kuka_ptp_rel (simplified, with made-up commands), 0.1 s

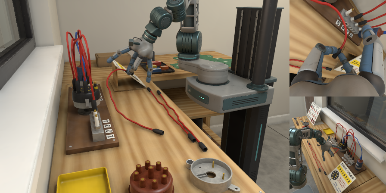R joints 75 -121 3 123 42 39 118, 456 -63 999, 45 -29 -85, -28 -94 17, 10, tips 0 -14 156, 97 0 156, 0 14 156, -98 0 155. Torso joints 574. Base. Camera 755 963 1283, -32 -88 -36, -94 34 -2

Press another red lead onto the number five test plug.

PTP_REL {A1 -1.98, A2 -1.71, A3 -0.59, A4 3.51, A5 3.41, A6 -4.20, A7 6.61}
GRIP(0.0)
